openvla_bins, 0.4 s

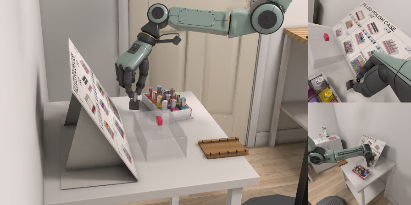R -66 -35 1386, -2 91 42, -73 27 -63, 3, tips 19 39 149, 21 70 150, 8 53 83, -13 49 74. Base. Camera 632, 2 -91 -42

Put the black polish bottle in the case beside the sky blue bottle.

143 91 126 117 172 143 0 128 128 128 128 128 128 128 128 125 128 129 125 128 128 128
